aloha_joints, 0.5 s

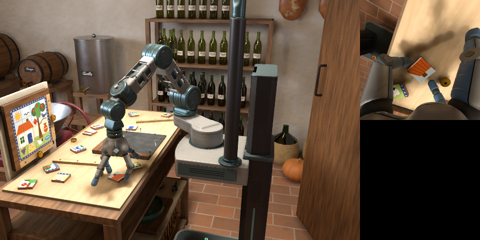R joints 41 -104 32 101 0 48 80, 371 251 857, 0 0 -100, 95 -30 0, 69, tips 0 -44 157, 124 0 138, 0 44 157, -124 0 138. Torso joints 571. Base. Camera -165 1301 1510, 24 -90 -35, -97 -26 0
[0.709, -1.807, 0.558, 1.756, 0.002, 0.831, 1.403, 0.43, 0.000, -0.044, 0.157, 0.124, 0.000, 0.138, 0.000, 0.044, 0.157, -0.124, 0.000, 0.138, 0.571, 0.000, 0.000, 0.000]

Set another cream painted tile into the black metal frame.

[0.709, -1.806, 0.580, 1.763, 0.002, 0.799, 1.404, 0.34, 0.000, -0.038, 0.157, 0.124, 0.000, 0.138, 0.000, 0.036, 0.157, -0.124, 0.000, 0.138, 0.571, 0.000, 0.000, 0.000]
